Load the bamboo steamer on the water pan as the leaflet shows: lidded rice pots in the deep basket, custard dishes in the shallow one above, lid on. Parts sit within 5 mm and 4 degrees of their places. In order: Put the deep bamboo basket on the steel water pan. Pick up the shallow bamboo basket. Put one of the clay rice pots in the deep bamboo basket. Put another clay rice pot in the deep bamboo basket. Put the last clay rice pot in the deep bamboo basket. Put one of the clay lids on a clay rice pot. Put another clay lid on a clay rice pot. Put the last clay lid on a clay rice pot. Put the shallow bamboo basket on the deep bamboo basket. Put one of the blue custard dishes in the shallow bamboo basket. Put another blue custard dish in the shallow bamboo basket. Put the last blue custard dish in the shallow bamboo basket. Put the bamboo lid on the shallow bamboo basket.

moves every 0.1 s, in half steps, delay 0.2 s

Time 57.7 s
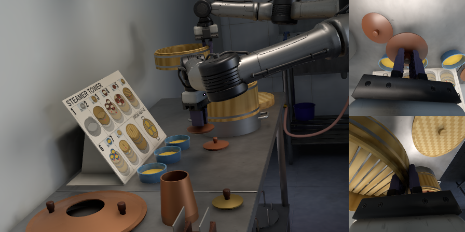C516 R526581752500600500600500500013e604547729 L509610616500600500447500415015e523560538

L516422579e497454581
L515428584
L516436587
L519456595
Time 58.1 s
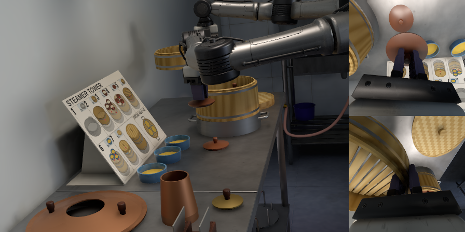C516 R526581752500600500600500500013e604547729 L512594633500600500447500415015e522551554

L519476603
L521492607
L521498609
L521500609e552486613
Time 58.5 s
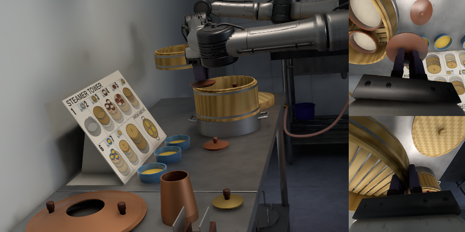C516 R526581752500600500600500500013e604547729 L516586653500600500447500415015e528548576

L521500607e562482612
L517500596
L514500580
L507500546
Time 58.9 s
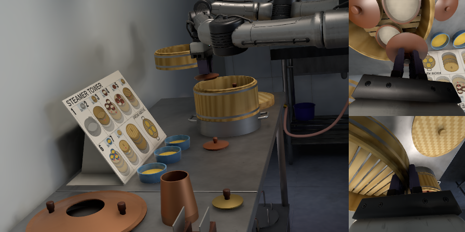C516 R526581752500600500600500500013e604547729 L520586676500600500447500415015e540545599

hold
hold
hold
hold
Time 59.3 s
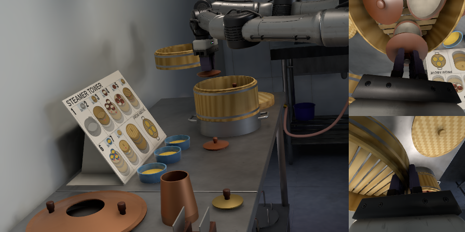C516 R526581752500600500600500500013e604547729 L522586684500600500447500415015e546544606

hold
L501500502
hold
hold
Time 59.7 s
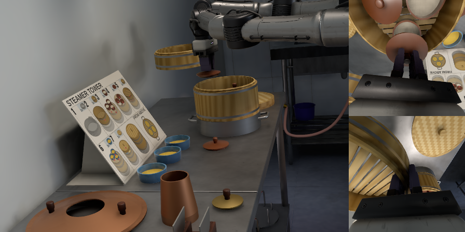C516 R526581752500600500600500500013e604547729 L521586684500600500447500415015e546544606

hold
L498536501
L498572501
L500586500
